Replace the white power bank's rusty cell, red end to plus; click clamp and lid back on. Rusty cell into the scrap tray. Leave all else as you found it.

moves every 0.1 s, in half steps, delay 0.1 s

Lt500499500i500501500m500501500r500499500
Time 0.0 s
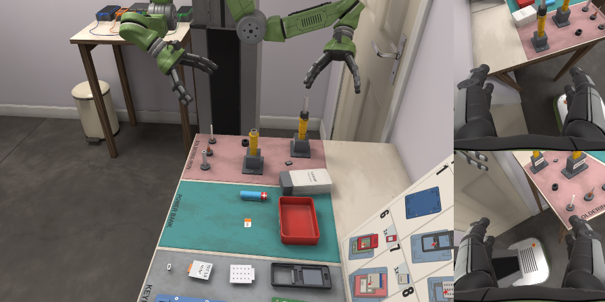C537 R474617497574565481451531418126t518426647i518574647m482574647r482426647e436590584 L575617490473568432411509544126t518574647i518426647m482426647r482574647e517589544

R498498496494494504500t500506500i500494500m500494500r500506500 L500498494500506494500t500494500i500506500m500506500r500494500
R497498490486484509500t500512500i500489500m500489500r500511500 L503494482499518486500t500488500i500512500m500512500r500488500
R493498484475470519500i500489500m500489500r500511500 L506490468497532476500t500488500i500512500m500512500r500488500
R489498477467460526500t500509499i500489499m500489499r500511499 L506486454496544466500t500491500i500511500m500511500r500489500
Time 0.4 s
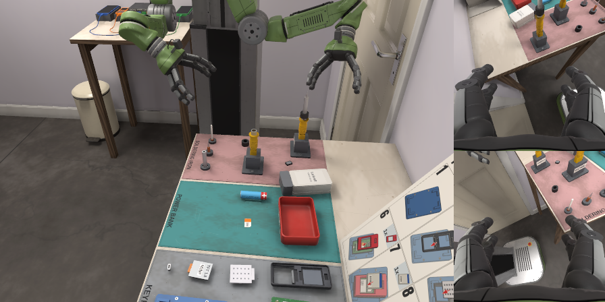C537 R473616495570569483463515408109t518438647i518563647m482563647r482437647e435591581 L576616485471571436422521558108t518562647i518438647m482438647r482562647e520589544

R487496471461454528500t500506500i500489500m500489500r500511500 L505484442494550460500t500494500i500511500m500511500r500489500
R488494467460450530500t500506500i500489500m500489500r500511500 L501482438494554460500t500495500i500511500m500511500r500489500
R486492467460448530500t500506500i500488500m500488500r500512500 L495478436492556460500t500495500i500511500m500511500r500489500
R486490467460446530500t500507500i500489500m500489500r500511500 L491476431490556459500t500494500i500504500m500504500r500496500
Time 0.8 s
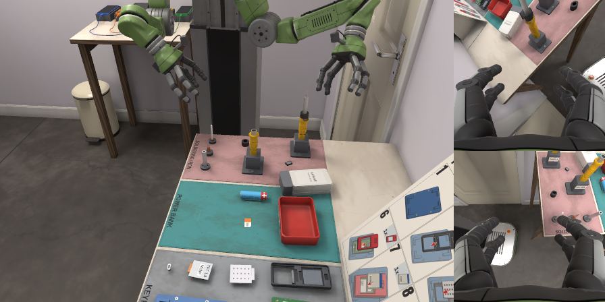C537 R470616488561577485495485401091t518444647i518551647m482551647r482449647e434592571 L576612473470577444455540580091t518556647i518449647m482449647r482551647e531591541

R486490465463446528500t500507500i500489500m500489500r500511500 L486474429490556461500t500493500i500504500m500504500r500496500
R486488463465446528500t500508500i500488500m500488500r500512500 L480472429490556463500t500492500i500504500m500504500r500496500
R484486463467444528500t500508500i500488500m500488500r500512500 L474472429490556463500t500497500i500510500m500510500r500490500
R484486463467442528500t500509500i500488500m500488500r500512500e502494470 L468474428490558465500t500478498i500537493m500537493r500463493e533502450
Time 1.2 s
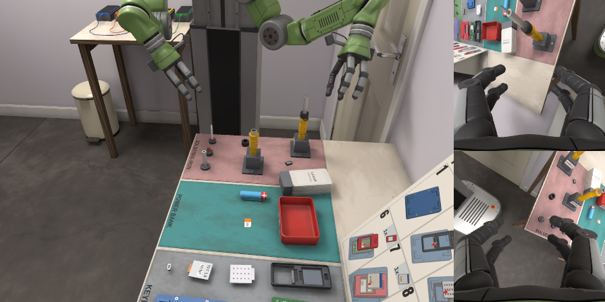C537 R466613479549586486545462419065t518455647i518536647m482536647r482464647e434592559 L571607456470583453511552585075t518548647i518457647m482457647r482543647e539591533

R484486461469442526500t500509500i500488500m500488500r500512500 L461474430488560467500t500499500i500500499m500501500r500499500
R482486459473440527500t500510500i500488500m500488500r500512500 L455474432490560469500t500493499i500505499m500505499r500495499
R482484457473440527500t500512500i500487500m500487500r500513500 L447476435490560469500t500508500i500481502m500481502r500519502
R482486457475438525500t500512500i500494500m500494500r500506500e505500440 L441476439489562471500t500504500e502472452
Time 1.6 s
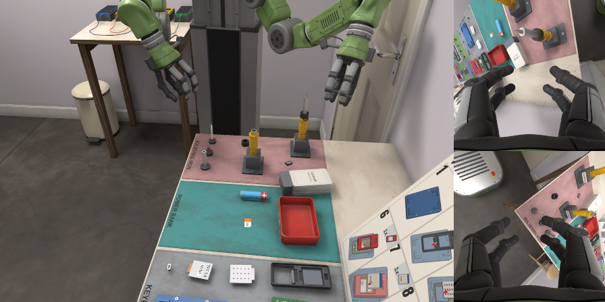C537 R463611471539591487578460451043t518465647i518524647m482524647r482476647e435589548 L563603442470586459553550568060t518540646i518465646m482465646r482535646e544589521

R482486457477436523500t500512500i500494500m500494500r500506500e505492442 L437480445491562474500e494466452
R480484455477436523500t500512500 L432482451493562474500
R480486457479434521500t500506498i500487496m500487496r500513496 L428486456493564476500
R480486455481432517500t500522491i500467483m500467483r500533483 L424488462495564476500
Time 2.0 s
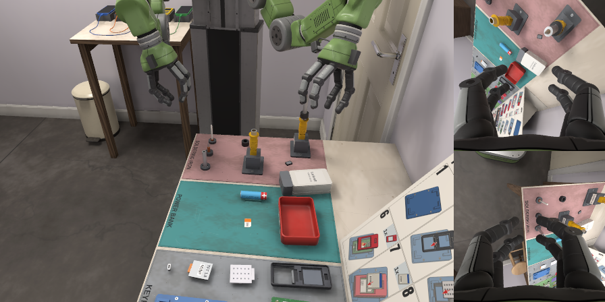C537 R459608461530595488595470501022t518479646i518517646m482517646r482483646e436586536 L549599431470591470586539532073t518545647i518456646m482456647r482544647e542583511

R480486453483432515500t500502499i500499499m500499499r500501499 L420490468495564478500
R480486453485432513500t500512496i500488495m500488495r500512495 L417492474495564480500
R478484453486432509500t500493504i500517507m500512505r500488505 L415494482497566480500
R478484453484432505500t500495503 L413496488497566480500
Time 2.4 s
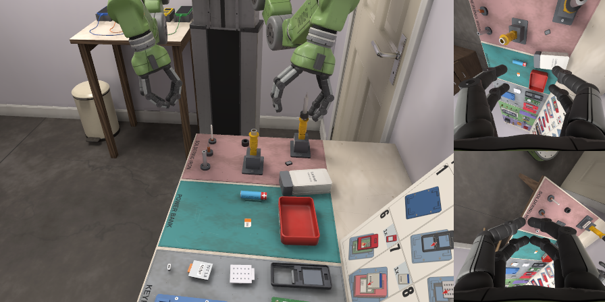C537 R454605449527596492581482556005t518487644i518507643m482509644r482491644e436581524 L529598424474595483595522480073t518545647i518455646m482456647r482544647e536578502

R476484453482430503500 L410500491497566482500
R476482453482430501500 L408500493497566484500
R474478455482432499500 L406500499497566484500
R474474455480432497500 L404500503497566484500
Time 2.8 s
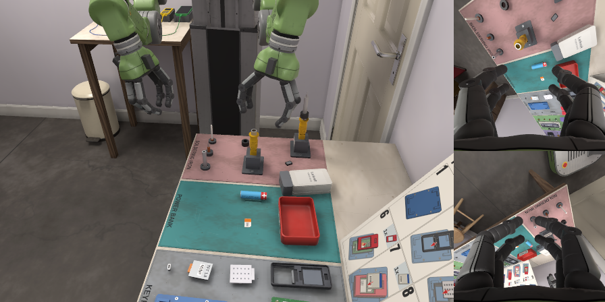C537 R450603439529595495547490588019t518482646i518517646m482517647r482483647e433576512 L512599422480598492580511441073t518545647i518455646m482456647r482544647e527573497

R476476463480442495500m500501500r500499500 L404500507497566486500
R481480473484458495500 L401498509497568486500
R489488487490476498500 L401500513499568486500
R496492498494490500500 L399498519499568486500
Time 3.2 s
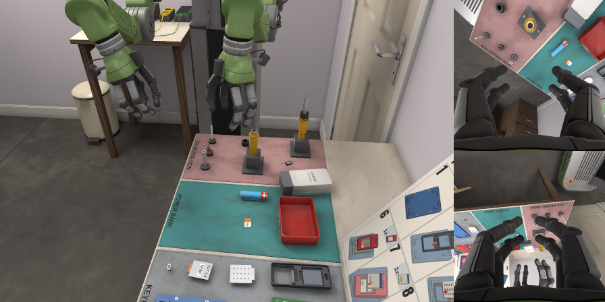C537 R447599432534594495516499599020t518482647i518517646m482518647r482482647e430572506 L491600424489599499541503409073t518545647i518455646m482456647r482544647e516569493

L401496523497566488500
Re500470508 L401496525497564488500e448454505
Re500502498 L417496524499554490500e457432512
L439496519498542494500
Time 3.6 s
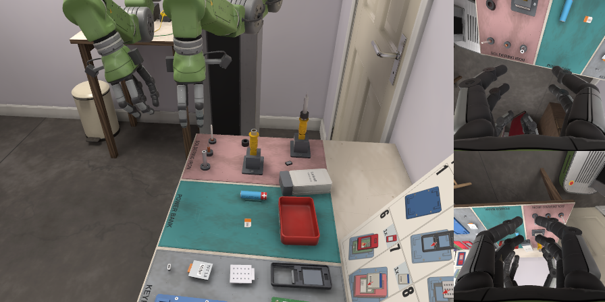C537 R446599432534594495515500599020t518482647i518517646m482518647r482482647e430572506 L471599428499600501497501400073t518545647i518455646m482456647r482544647e505559494

L463496512498526498500
Re500470506 L486498505
Re500470506
Re500470506 L504498502500500500500
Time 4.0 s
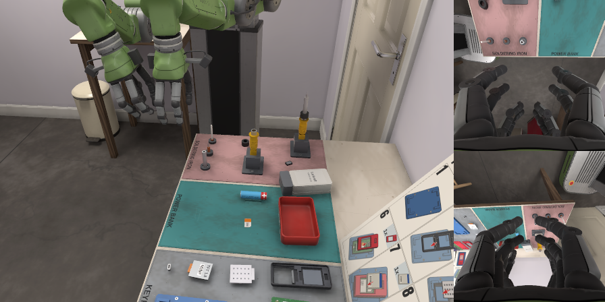C537 R446599432534594495515500599020t518482647i518517646m482518647r482482647e430572506 L466599429500600500485500401073t518545647i518455646m482456647r482544647e502558494

Re500470506 L502498504
Re500470506
Re500470506
hold
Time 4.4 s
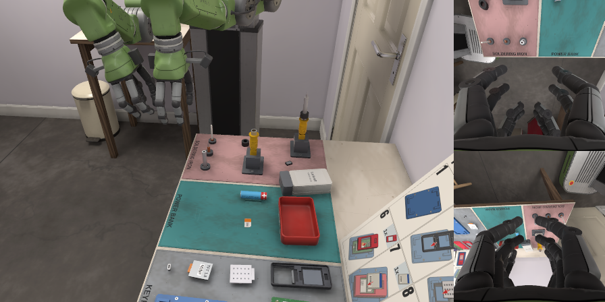C537 R447599432534594495515500599020t518482647i518517646m482518647r482482647e430572506 L466599429500600500485500401073t518545647i518455646m482456647r482544647e502558494

R502496506 L502498504
hold
hold
hold
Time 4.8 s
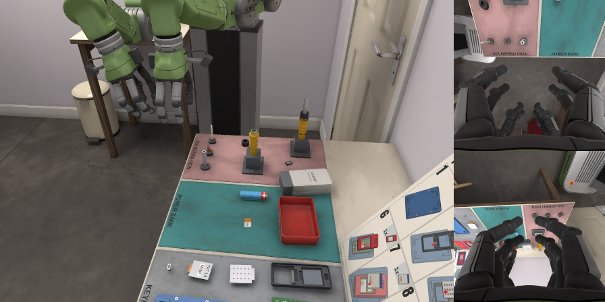C537 R447598432534594494515500599020t518482647i518517646m482518647r482482647e430572506 L466599430500600500485500401073t518545647i518455646m482456647r482544647e502558495

hold
L500498502 B501507504
B503519511
R504498502 B505532519
B507542526
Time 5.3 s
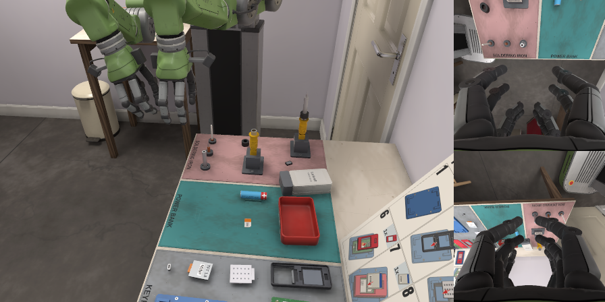C537 R452598430535594495513500599020t518482647i518517646m482518647r482482647e439572501 L472599428501600500487500401073t518545647i518455646m482456647r482544647e511558492

B508551531
B508556534
B508558534
B508556533
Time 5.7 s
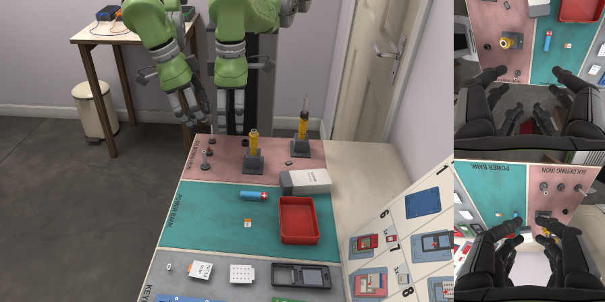C537 R489599418534594499504500600020t518482647i518517646m482518647r482482647e468572488 L509599417500600500496500400073t518545647i518455646m482456647r482544647e541558486

R494496508500500500500 B507550530
B506541525
R494496506 B504530519
B503518511
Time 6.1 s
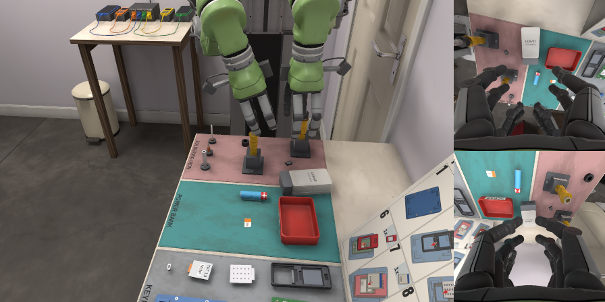C537 R522599411534594502495500600020t518482647i518517646m482518647r482482647e491572479 L541599412500600500505500400073t518545647i518455646m482456647r482544647e564558483

hold
hold
hold
hold
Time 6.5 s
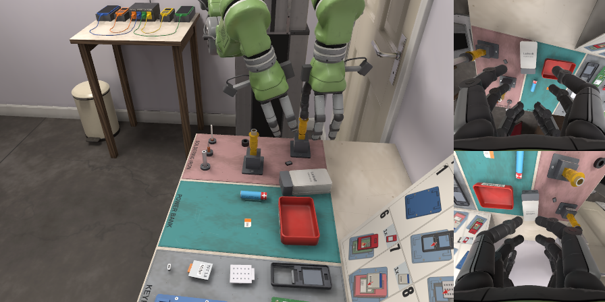C537 R525599410534594502494500600020t518482647i518517646m482518647r482482647e493572478 L544599411500600500506500400073t518545647i518455646m482456647r482544647e566558482

hold
hold
hold
hold
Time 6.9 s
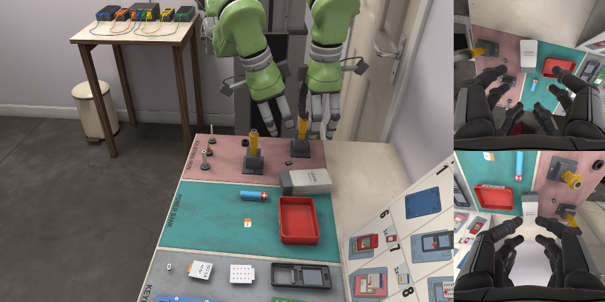C537 R525599410534594502494500600020t518482647i518517646m482518647r482482647e494572478 L545599411500600500506500400073t518545647i518455646m482456647r482544647e567558482

hold
hold
R500520504 L500520504
R504546504 L504546504
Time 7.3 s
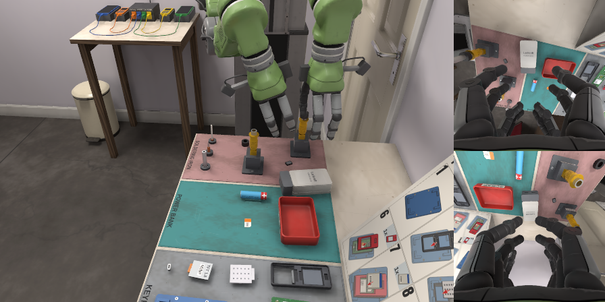C537 R525599410534594502494500600020t518482647i518517646m482518647r482482647e494573479 L544599411500600500506500400073t518545647i518455646m482456647r482544647e567559482

R506576504 L508576504
R506598506 L508594504
R506610506 L506608506
R506606506498498500500 L506608506
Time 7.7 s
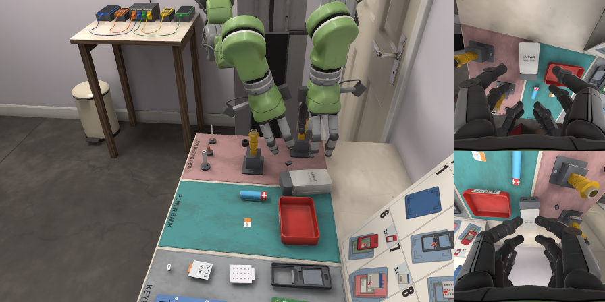C537 R526617411534594503494499600020t518482647i518518646m482518647r482482647e493580483 L546617412500600501506501400073t518545647i518455646m482456647r482544647e568570485

R504588506 L506596504498498500500
R502566504 L504578504
R500548502 L502558504
R500534504 L500540502
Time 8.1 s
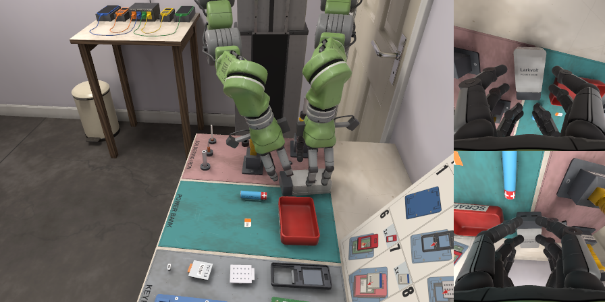C537 R527635411534594503493500600020t518482647i518518646m482518647r482482647e493583486 L546637412500600501507501400073t518545647i518455646m482456647r482545647e568577486

R500516502 L500520502
hold
hold
hold
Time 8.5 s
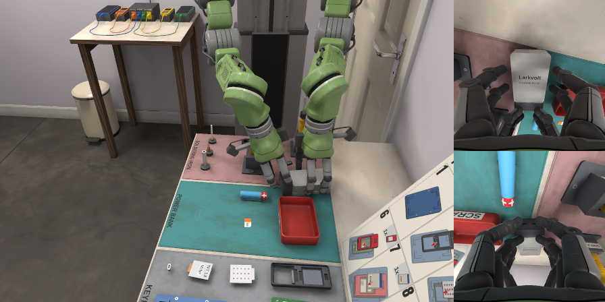C537 R527638411534594502493500600020t518482647i518518646m482518646r482482646e493583486 L546641412500600500507500400073t518545647i518455646m482456647r482545647e568578487

hold
hold
R500500504 L502498500
Rm500499500
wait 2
L500500502t500494500i500506500m500506500r500494500
Lt500489500i500511500m500511500r500489500
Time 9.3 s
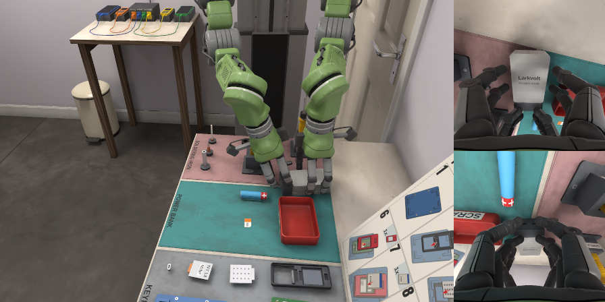C537 R527638411534594502493500600020t518482647i518518646m482518646r482482646e493583486 L547641412500600500507500400073t518545647i518455646m482456647r482544647e569578486

L500500502t500488500i500512500m500512500r500488500
Lt500495499m500508499r500492499
R500502502 Lt500479494i500531491m500531491r500469491
R500504502 Lt500461484i500553474m500554474r500447474
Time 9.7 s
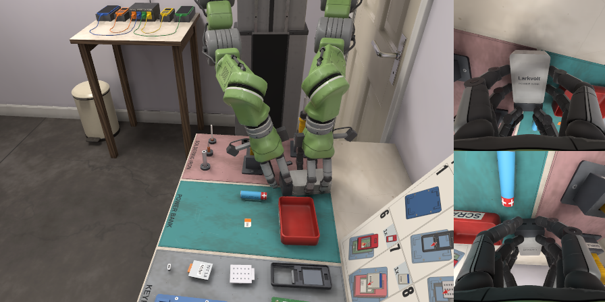C537 R527638411534594502493500600020t518482647i518518646m482518646r482482646e493583486 L547641412500600500507500400053t518535646i518466646m482465646r482535646e569578486

R500510504m500499501r500499501 Lt500451475i500563459m500563459r500437459
R500518504
R500526504 Lt500453476i500561460m500561460r500439460
R500532506 Lt500454477i500560462m500560462r500440462
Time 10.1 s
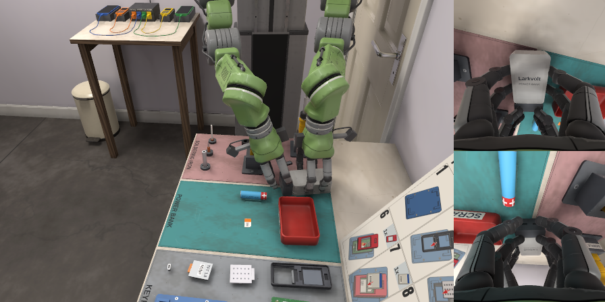C537 R527638410535594502493501600020t518482647i518518646m482520646r482484646e493583485 L547641412500600500507500400051t519534646i518467646m482467646r482534646e569578486

Rr500497501 L500492500t500455478i500559463m500559463r500440463
R498532508 L500488500
Rm500496502r500496502 L500486500
R500532508 L500492498t500456479i500559464m500559464r500441464
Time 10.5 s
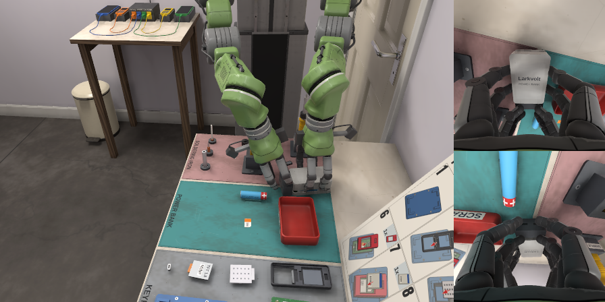C537 R527638410536593502493501600020t518482647i518518646m482520645r482484646e493582485 L547639413500600500507500400051t519534646i518466646m482466646r482534646e569577486

Rr500496502 L500492496
Rr500495502 L500492496
Rm500496503
Li500558465m500558465r500442465
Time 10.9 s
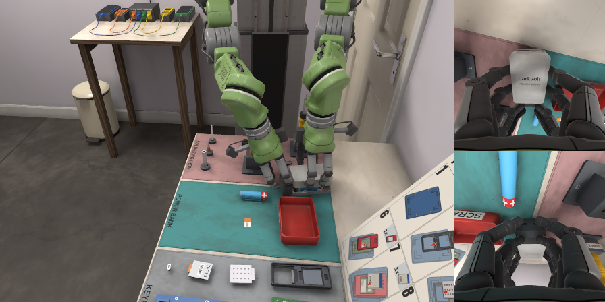C537 R527638410536593502493501600020t518482647i518518646m482519646r482483646e493582485 L547637413500600500507500400051t519534646i518466646m482466646r482534646e569577486

Rm500495503r500494502
Rr500494503
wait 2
L500502494
R500534506r500494502 L500504492
L500504492
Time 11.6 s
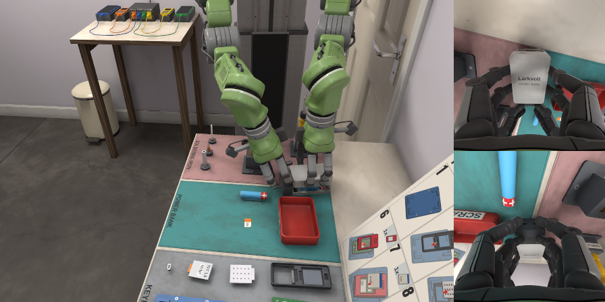C537 R527638411536593502493501600020t518482647i518518646m482518647r482483647e493582485 L547637412500600500507500400051t519534646i518466646m482466646r482534646e568577486

hold
Rr500493502
hold
R500532506 L500500496
R500524506 L502484496
R500514506r500493502 L510468499
